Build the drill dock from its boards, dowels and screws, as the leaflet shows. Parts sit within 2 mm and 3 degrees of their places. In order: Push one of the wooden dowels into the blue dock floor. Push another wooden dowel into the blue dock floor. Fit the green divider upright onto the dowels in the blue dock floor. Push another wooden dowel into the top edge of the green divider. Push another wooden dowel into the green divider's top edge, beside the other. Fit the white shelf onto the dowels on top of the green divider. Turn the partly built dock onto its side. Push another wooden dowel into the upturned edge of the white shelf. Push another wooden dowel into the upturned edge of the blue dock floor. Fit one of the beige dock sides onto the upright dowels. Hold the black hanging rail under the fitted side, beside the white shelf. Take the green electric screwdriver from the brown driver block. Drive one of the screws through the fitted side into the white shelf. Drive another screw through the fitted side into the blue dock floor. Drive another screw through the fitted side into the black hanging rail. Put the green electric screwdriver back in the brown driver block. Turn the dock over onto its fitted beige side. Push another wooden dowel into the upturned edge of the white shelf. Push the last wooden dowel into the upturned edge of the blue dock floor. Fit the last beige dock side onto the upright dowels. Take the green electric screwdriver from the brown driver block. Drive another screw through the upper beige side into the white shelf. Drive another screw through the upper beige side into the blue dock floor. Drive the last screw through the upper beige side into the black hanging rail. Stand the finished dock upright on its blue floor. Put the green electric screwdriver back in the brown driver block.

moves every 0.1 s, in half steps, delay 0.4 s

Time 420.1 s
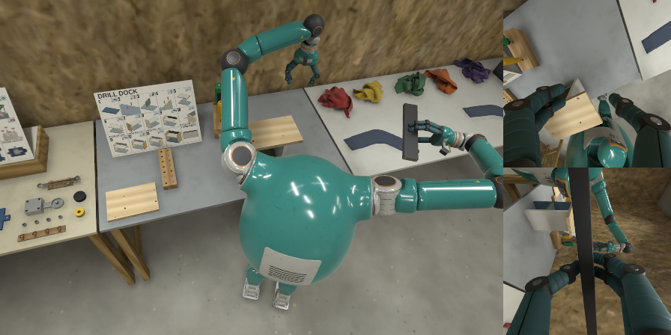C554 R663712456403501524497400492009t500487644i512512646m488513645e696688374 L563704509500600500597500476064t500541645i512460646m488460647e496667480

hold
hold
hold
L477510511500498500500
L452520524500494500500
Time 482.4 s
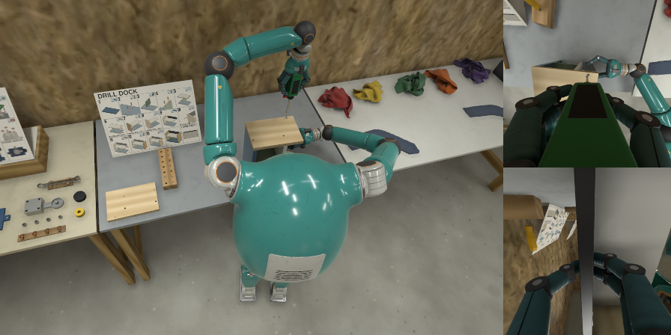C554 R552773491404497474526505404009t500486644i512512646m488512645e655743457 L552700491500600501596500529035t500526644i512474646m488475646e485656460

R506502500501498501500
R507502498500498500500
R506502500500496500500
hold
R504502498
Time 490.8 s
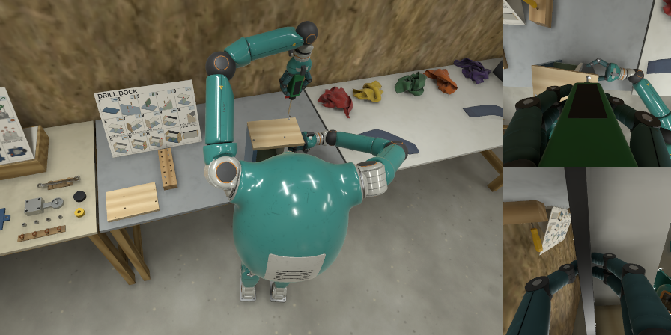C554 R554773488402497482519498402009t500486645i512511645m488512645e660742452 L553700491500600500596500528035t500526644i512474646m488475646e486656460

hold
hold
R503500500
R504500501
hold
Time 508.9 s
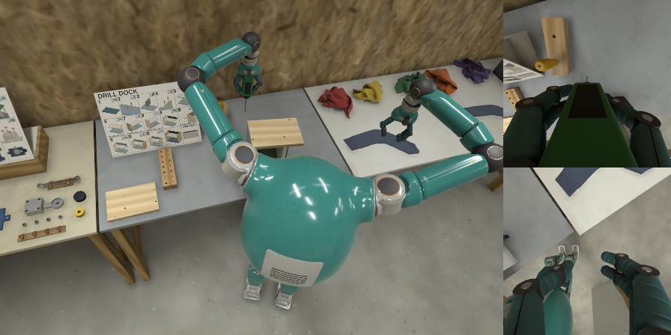C554 R654729464500600499597500477040t500471645i512528647m488528647e693681401 L508734529499600500600501504035t500526644i512474646m488475646e461681471

L443542548e521530521
L468540527e514524515
L488542513500498500500e508522509
L497534506
L500524500
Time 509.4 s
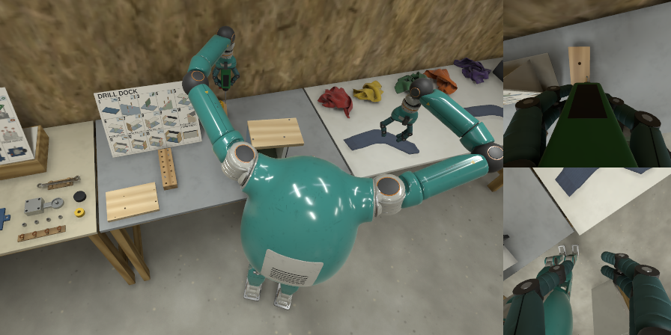C554 R654729464500600499597500477040t500471645i512528647m488528647e693681401 L484743548500600500600500505035t500526644i512474646m488475646e464688476

hold
hold
hold
hold
L500502500
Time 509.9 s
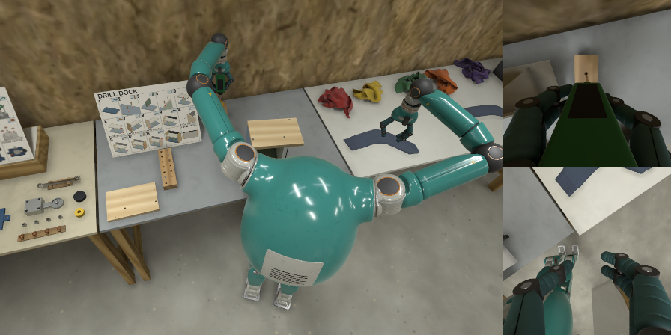C554 R654729464500600499597500477040t500471645i512528647m488528647e693681401 L479753552500600500600500506035t500526644i512474646m488475646e466693478

L499508501
L497512503
L497516503503502500500
L499516501
L499512499500500500500
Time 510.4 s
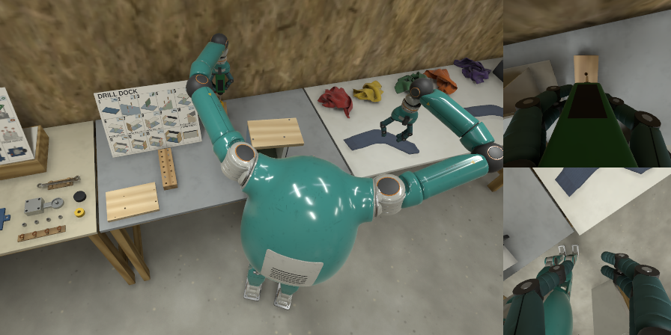C554 R654729464500600499597500477040t500471645i512528647m488528647e693681401 L479753552500600500600500506035t500526644i512474646m488475646e466693478

L500508500
L500506500
hold
hold
hold
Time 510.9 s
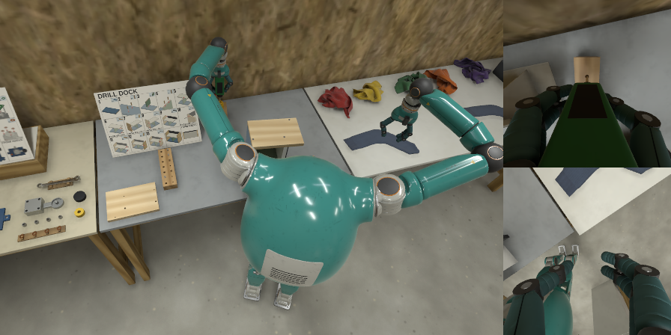C554 R654729464500600499597500477040t500471645i512528647m488528647e693681401 L479758553500600501600500505035t500526644i512474646m488475646e465695478

L501510499
L501524499
L500536500
L501540501
L500540500
L500532500
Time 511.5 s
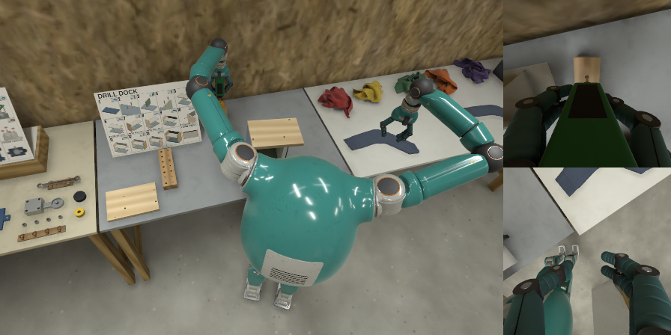C554 R654729464500600499597500477040t500471645i512528647m488528647e693681401 L479759553500600501600500505035t500526644i512474646m488475646e465696478

L501522499
L500514500
L500508500
hold
hold
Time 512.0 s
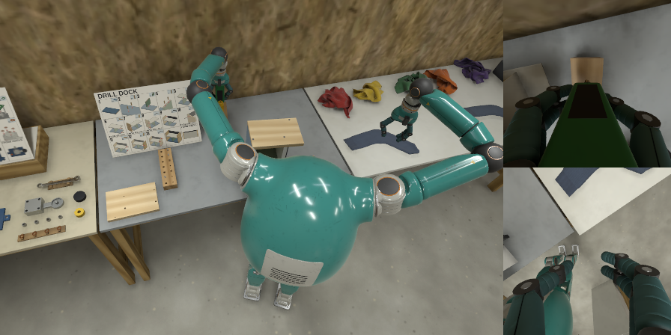C554 R654729464500600499597500477040t500471645i512528647m488528647e693681401 L479770553500600501600500505035t500526644i512474646m488475646e465701479

hold
L500498500t500476491i500519495m500520494
Lt500499500i500501500m500501500
Lt500501500i500499500m500499500
Lt500502500i500498500m500498500
Lt500503500i500497500m500497500
L501500499t500508500i500492500m500491500
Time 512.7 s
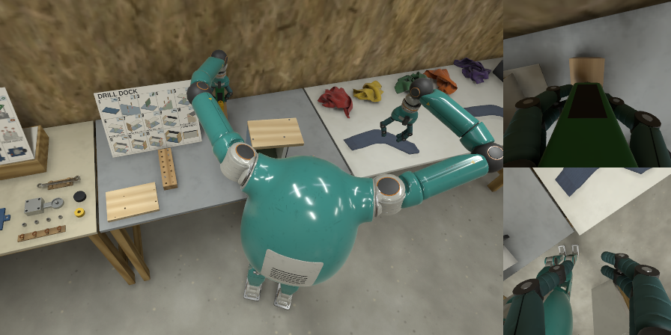C554 R654729464500600499597500477040t500471645i512528647m488528647e693681401 L479773553500600501600500505036t500527644i512473646m488475646e465702479

Lt500509500i500491500m500491500
Lt500506501
Li500495500
hold
hold
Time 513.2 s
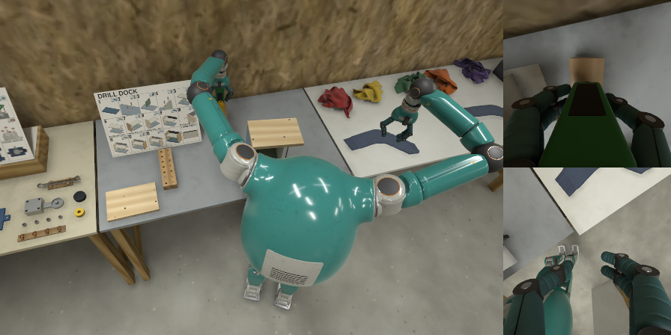C554 R654729464500600499597500477040t500471645i512528647m488528647e693681401 L479772553500600501600500505049t500534645i512467647m488468647e465702479

hold
L500472500
L499440501
L499408501i500501500
L500392500i500502500
L500388494
